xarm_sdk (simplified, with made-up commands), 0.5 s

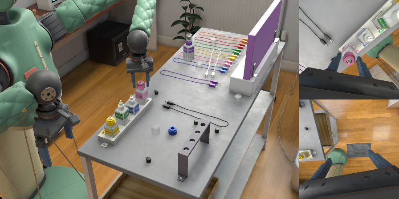R 523 -444 286, 0 0 -100, 0 -100 0, 110. L 540 167 122, 0 0 -100, -92 -39 0, 47. Base. Camera 1051 -1091 998, -29 76 -58, 95 32 -4
right.set_servo_cartesian([523.5, -443.8, 286.5, 179.9, 0.1, 0.0])
right.set_gripper_position(850)
left.set_servo_cartesian([539.8, 166.7, 121.8, -179.9, 0.2, -67.2])
left.set_gripper_position(364)
base.move(0.0, 0.0, 0.0)

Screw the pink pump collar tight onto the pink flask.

right.set_servo_cartesian([523.5, -444.0, 286.6, 179.9, 0.1, 0.0])
left.set_servo_cartesian([539.6, 166.6, 122.2, -179.8, -0.1, -7.3])
